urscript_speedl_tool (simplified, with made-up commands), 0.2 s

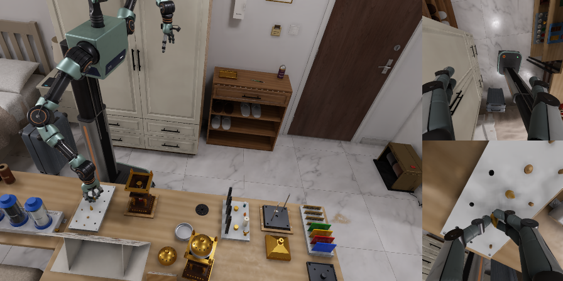R -519 1324 924, 0 100 0, -83 0 -56, 5, tips 0 -11 145, 12 10 146, -12 11 146. L -208 796 1754, 0 100 0, -24 0 -97, 126, tips 0 75 145, 12 -74 147, -12 -74 147. Base. Camera 1377, 6 67 74, 100 -9 0

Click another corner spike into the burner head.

right: speedl(in_tool([0.000, 0.000, 0.000, 0.00, 0.00, 0.00]), a=5)
right: rq_move(255)
right: set_thumb([0.000, 0.000, 0.000])
right: set_index([0.000, 0.000, 0.000])
right: set_middle([0.000, 0.000, 0.000])
left: speedl(in_tool([0.000, 0.000, 0.000, 0.00, 0.00, 0.00]), a=5)
left: rq_move(0)
left: set_thumb([0.000, 0.000, 0.000])
left: set_index([0.000, 0.000, 0.000])
left: set_middle([0.000, 0.000, 0.000])
set_base([0.000, 0.000, 0.00])
